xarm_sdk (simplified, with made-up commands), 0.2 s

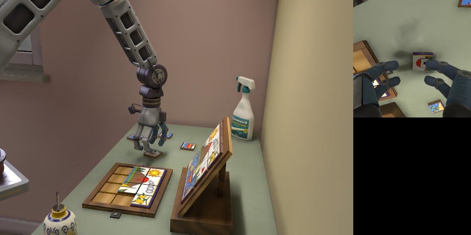R 803 -109 811, -1 -1 -100, 96 28 -1, 50, tips 19 -33 132, 18 33 132, -18 33 132, -18 -33 132. Base. Camera 142 -841 1242, 69 65 -31, 69 -72 4
arm.set_servo_cartesian([803.0, -108.7, 811.4, -179.5, 0.3, 106.3])
arm.set_gripper_position(337)
arm.move_thumb(18.5, -32.8, 132.0)
arm.move_index(18.4, 33.2, 132.4)
arm.move_middle(-18.4, 32.9, 132.4)
arm.move_ring(-18.4, -33.1, 132.4)
base.move(0.0, 0.0, 0.0)

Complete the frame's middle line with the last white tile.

arm.set_servo_cartesian([822.7, -96.0, 803.8, -179.8, 0.1, 104.3])
arm.set_gripper_position(339)
arm.move_thumb(18.5, -32.1, 131.5)
arm.move_index(18.4, 33.5, 132.5)
arm.move_middle(-18.4, 33.1, 132.0)
arm.move_ring(-18.4, -33.1, 132.0)
base.move(0.1, -0.1, 0.0)
